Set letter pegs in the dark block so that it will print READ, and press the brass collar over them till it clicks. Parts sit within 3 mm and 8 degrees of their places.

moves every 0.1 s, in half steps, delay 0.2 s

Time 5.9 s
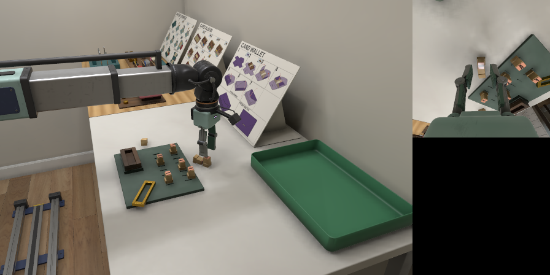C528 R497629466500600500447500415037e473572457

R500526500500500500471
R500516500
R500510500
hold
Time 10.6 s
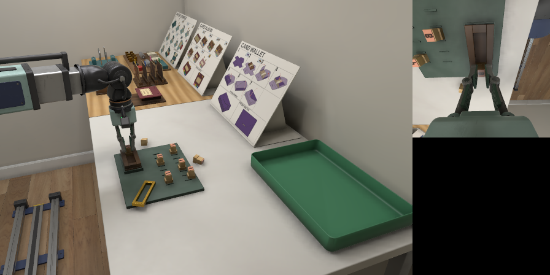C528 R434629474501600499406501466020e412570461

hold
R504486498
R510464495500502500500
R533450482500502500508
R568454462501504501500
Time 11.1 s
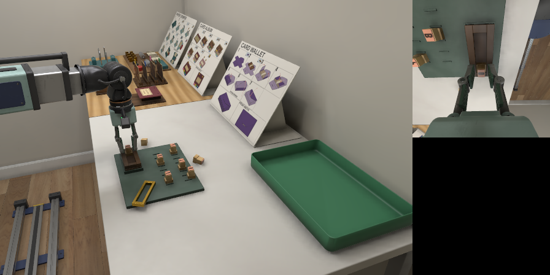C528 R434628474501600499406501466028e413569461

R598470444501506501500
R619484433501506501500
R626494429500508500500
R629498429500508500500
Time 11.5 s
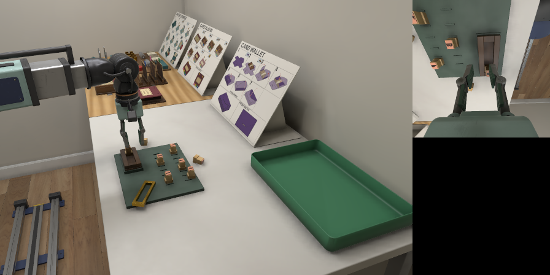C528 R445621468501600499405501468036e425564456

R629500429500508500500
R628502428500508500500
R618504432500506500500
R605506440500504500500
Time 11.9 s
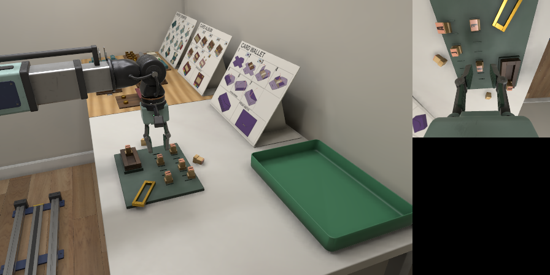C528 R465621457500600500404500472036e444564447

R582510453500504500500
R557514468
R533514482
R517510491
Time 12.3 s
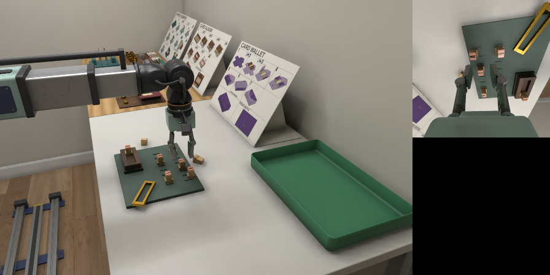C528 R481622448500600500403500474036e459565441

hold
hold
hold
hold
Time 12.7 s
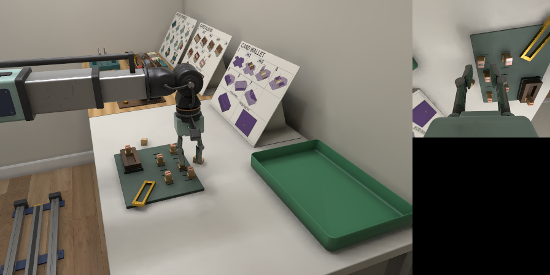C528 R484623447500600500403500475036e460566440

R500516500
R500530500
R500542500
R500542500
R500536500
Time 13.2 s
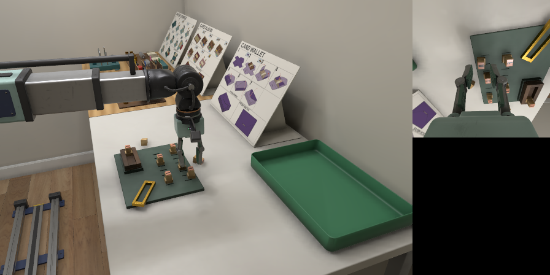C528 R484626446500600500403500475036e460569440

R500526500500500500471
R500516500
hold
R500504500
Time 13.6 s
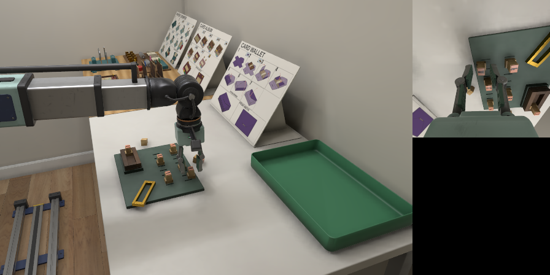C528 R485631446500600500403500475032e461573440

hold
hold
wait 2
R497476500
R490446505
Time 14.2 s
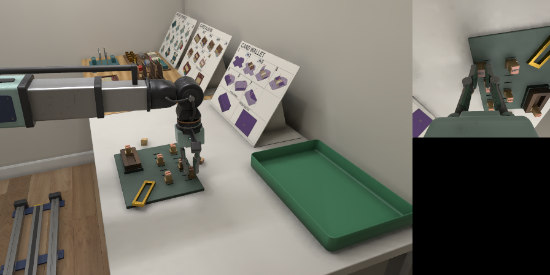C528 R485632446500600500403500475015e461573440

R465420517500498500500
R435414529500496500500
R404434544500494500500
R383458552500492500500
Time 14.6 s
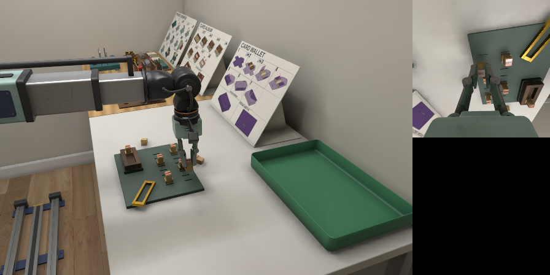C528 R480622448500600500403500474015e456565441

R372480558500492500500
R366492561501492501500
R364498561501492501500
R365504560501492501500
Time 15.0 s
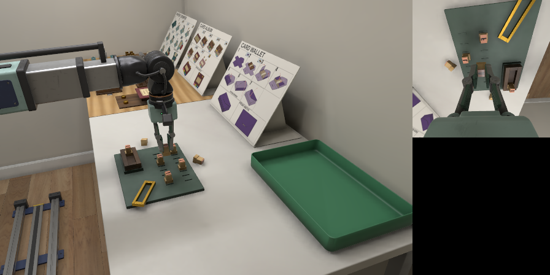C528 R461617457500600500405500470015e438560448

R377512555
R394522546501496501500
R429534532
R461542518501498501500
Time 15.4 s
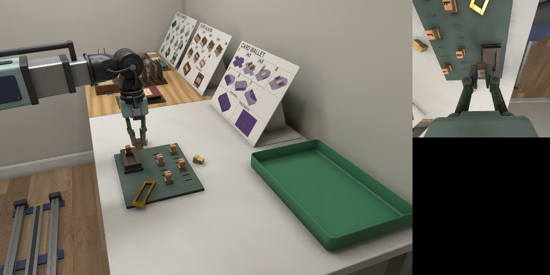C528 R441618466500600500406500467015e419562454

R485534508
hold
hold
hold
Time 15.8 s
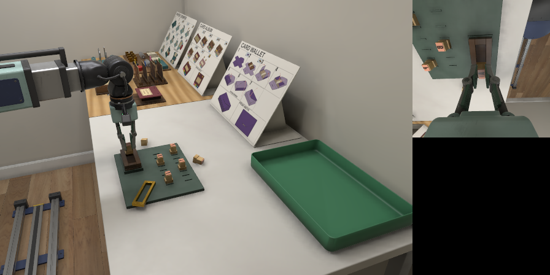C528 R436624468500600501406500466015e415566455

hold
R501502501
R499506504
R499510504
R499512504
R500514503
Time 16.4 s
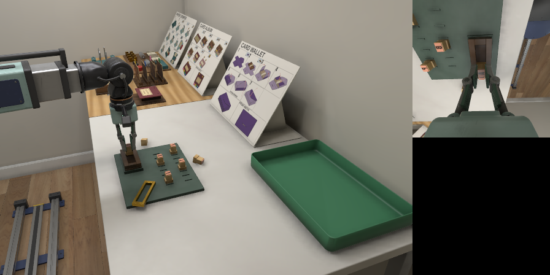C528 R436624468500600501406500466015e415567456

R500514503
R499516501
R499516501
R499514501
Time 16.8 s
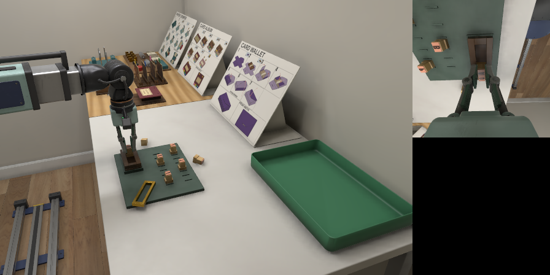C528 R436627469500600501406500466015e415569456

hold
hold
R500504500
hold
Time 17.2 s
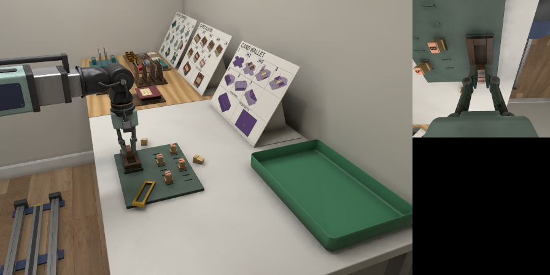C528 R436628469500600501406500466015e415570456

hold
R500500500
hold
hold
hold
R500500500500500500513
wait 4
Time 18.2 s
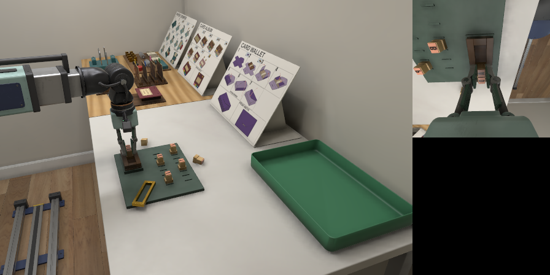C528 R436628469500600501406500466029e415570456

hold
R500494500
R500478503
R502466513496502502514
R504466537487506502500
R509474566473514502500
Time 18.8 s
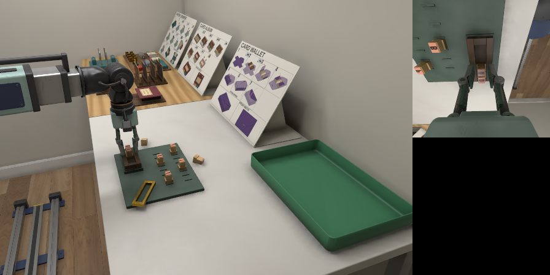C528 R436627469500600501406500466028e415568457

R515484601455522502500
R519492624441530499500
R520498637430532493500
R520504637432532488500
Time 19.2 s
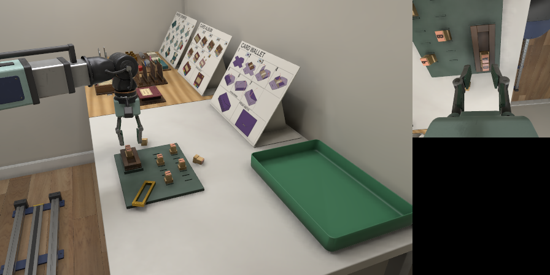C528 R437623480498599485404494474042e419566478

R517514623441526484500
R513524597454520485500
R508534565468512487500
R506534538480508492500
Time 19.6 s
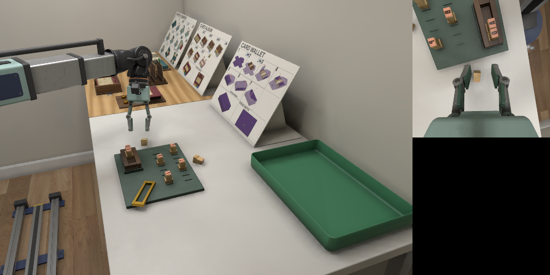C528 R440624500499588452400494492042e424573513

R503526517
hold
hold
hold
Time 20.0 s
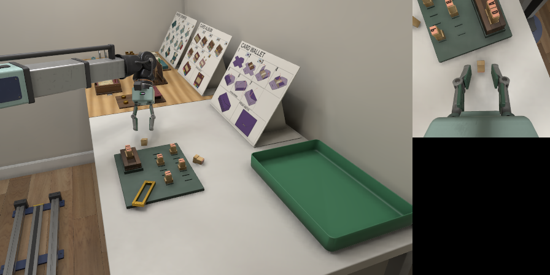C528 R441628507500581442400498498042e425580521

hold
R501514501501500499500
R500530503503500497500
R500540503
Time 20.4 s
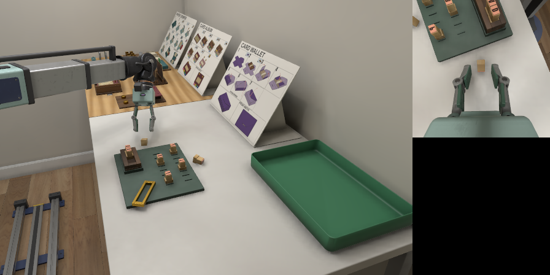C528 R441629507500581442400498498042e425580521

R500540503
R500534500
R500526500500498500467
R500516500
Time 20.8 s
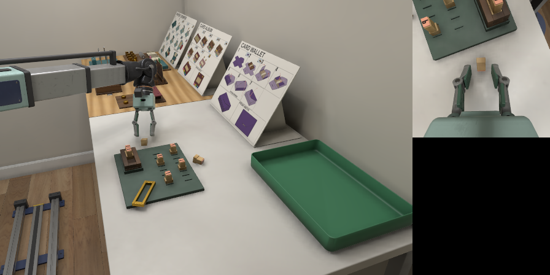C528 R441635507501582443400500498042e425585521

R500508500
R500504500
hold
hold
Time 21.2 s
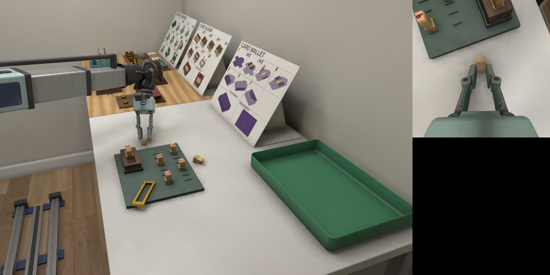C528 R441637507501582443400500497019e424587521

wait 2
R500488500500490506500
R500476500498476514500
R501472499493448529500
R501476499486422542500
R501486499479406552500
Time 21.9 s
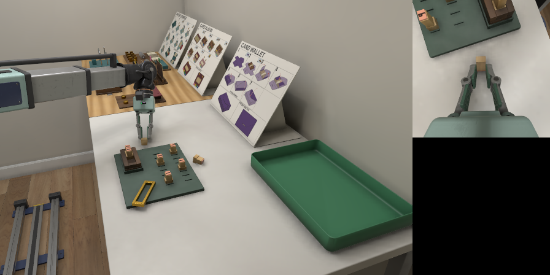C528 R441635507502582442401495490018e424585522

R500490500477398557500
R499492499472398562500
R499492499470398565500
R499492499468400566500
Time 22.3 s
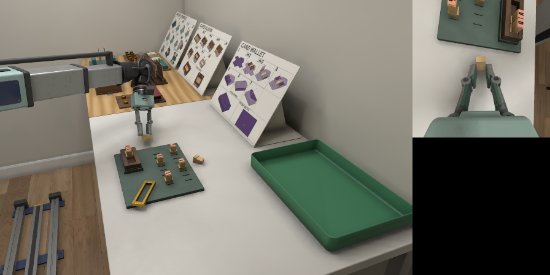C528 R442633507511577437422467446018e419586524

R499494499464402568500
R496494499460404569500
R496496499459408571500
R497496497454410572500
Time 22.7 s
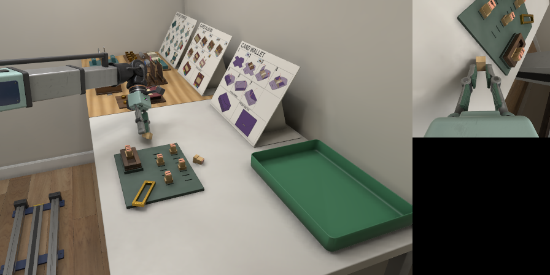C528 R441631507520571432477436427018e414588526

R497498497453412574500
R496498499449414575500
R494498497448416577500
R494500497445420577500
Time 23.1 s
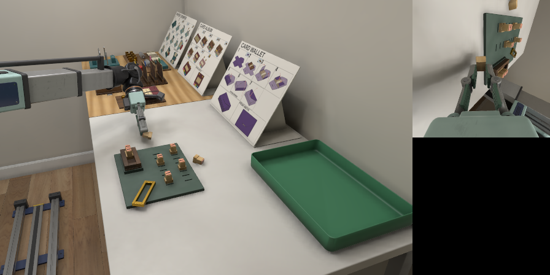C528 R441631506529563428538423448018e410591528

R494502497442424577500
R496502499439426580500
R496502499436430580500
R499504499439436577500
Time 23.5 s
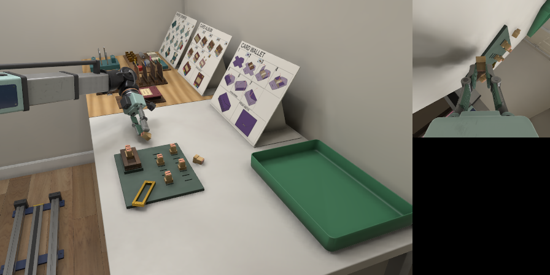C528 R440631506537554424580440496018e405596529

R499506499443444570500
R499510499454456555500
R499512501466470539500
R499510501481482523500
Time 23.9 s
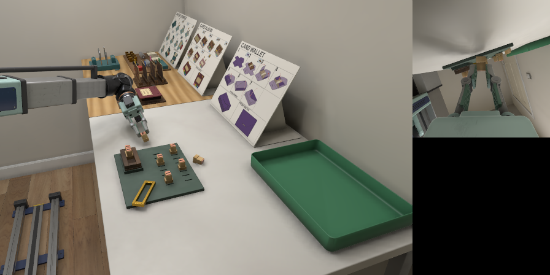C528 R440632506543545422590482540018e402601530

R500506500
hold
hold
hold
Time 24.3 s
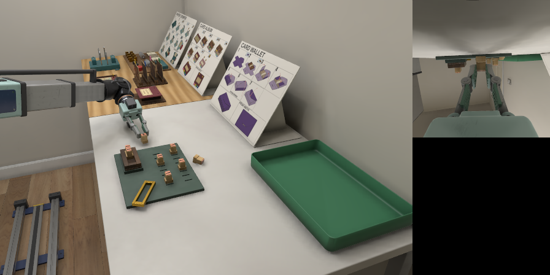C528 R439633506546542422586499550018e401603530

R500502500
R500506500
R500510500
R500510500
R500510500
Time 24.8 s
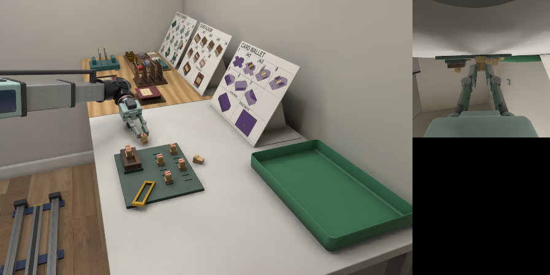C528 R439633506546542422586500550018e401603530

hold
hold
R500502500501500501500
hold
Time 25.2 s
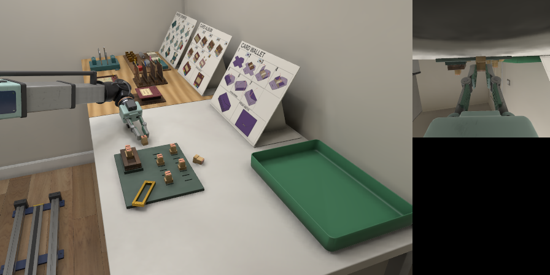C528 R439635506546542422586500550018e401604530

hold
hold
R500502500501500501514
hold
hold
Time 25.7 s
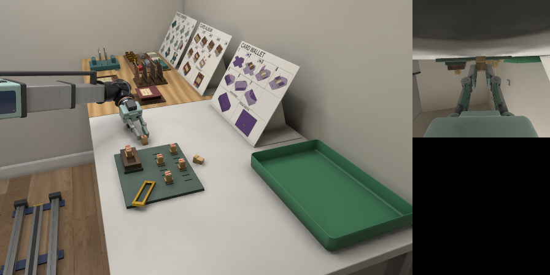C528 R439635506546542422586500550018e401604530

R500502500
hold
hold
R500488500501502499500
R500466500508504497500
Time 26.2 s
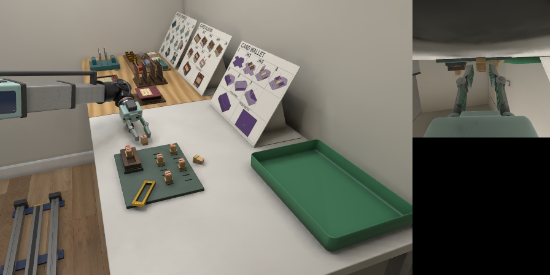C528 R439635506546543422586500550033e401604530

R500452500527514489504
R499454499554528480500
R499464501577544473500
R499472501590558471500
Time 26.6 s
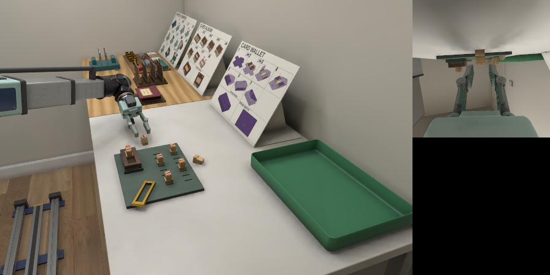C528 R439629506543550425589490544037e402596528

R500476500594568473500
R500478500593576477500
R501480496590580483500
R501484493586586490500
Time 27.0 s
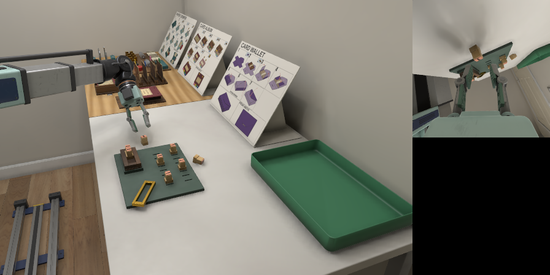C528 R439625506530577444593464500037e407579517

R505488488581588499500
R507494484575590504500
R507500484567586510500
R507504484554576512500
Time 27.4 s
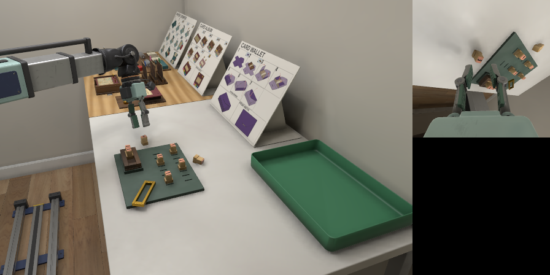C528 R440623504513596474578474444037e415568501

R505510488540558513500
R504514493526538510500
R503514497516520507500
hold
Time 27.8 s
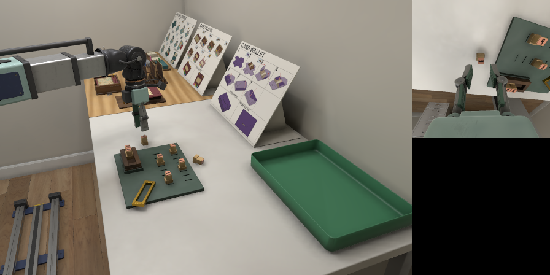C528 R441624502502600497554497416037e421567488

hold
R500502500500502500500
hold
hold
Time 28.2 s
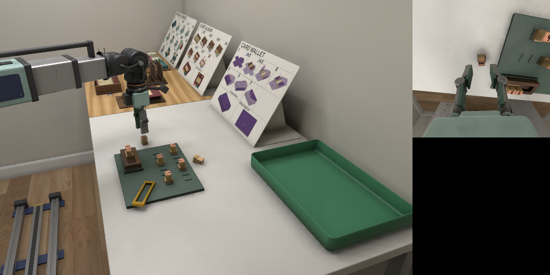C528 R441626502500600500550500414037e422568486

hold
R499516499
R499532499
R500542500
R500542500
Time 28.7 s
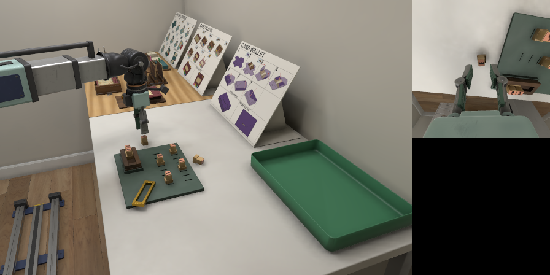C528 R441628502500600500550500413037e422570486

R500534500
R500526500500500500471
R500516500
R500510500
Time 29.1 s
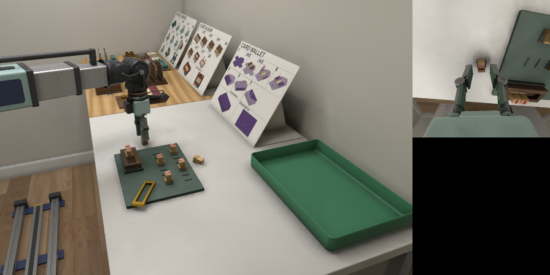C528 R441634502500600500550500413036e422575486

hold
hold
hold
hold
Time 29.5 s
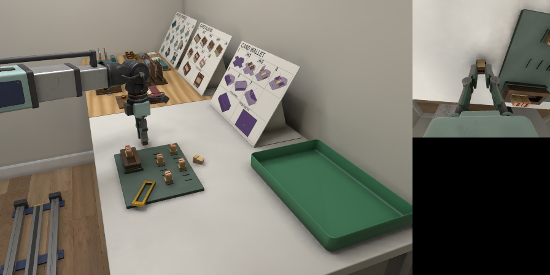C528 R441634502500600500550500413015e422575486

R501474499500492500500
R500442497500482500500
R501400493500464500500
R498374485500446500500
R498362470500430500500
R495364452500418500500
